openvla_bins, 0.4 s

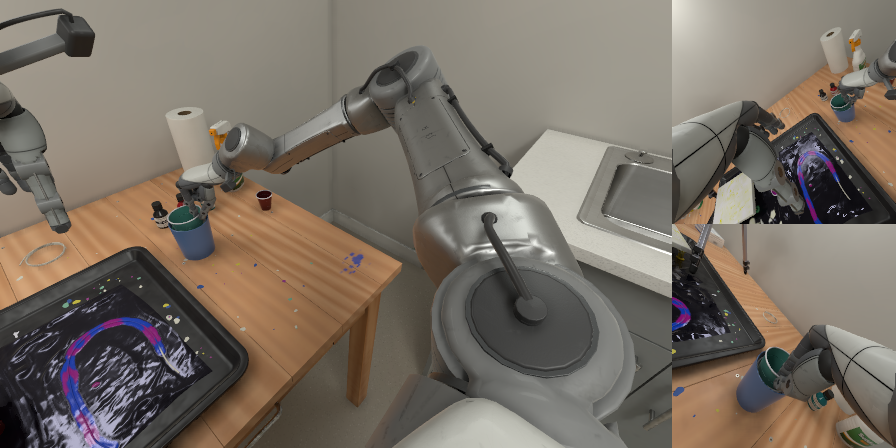R -329 -25 753, -21 74 64, -96 -26 -2, 0, tips 17 43 134, 18 55 136, 7 48 68, -11 46 60. L -327 -32 359, 0 78 62, 76 41 -51, 104, tips 9 10 133, 25 -112 135, 6 -113 135, -11 -113 131. Camera 574, 0 -78 -63

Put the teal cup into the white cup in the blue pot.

128 129 129 128 128 128 0 127 127 129 128 129 129 128 128 128 128 128 128 128 128 128 128 128 128 255 128 128 128 128 128 128 128 128 128 128 128 128
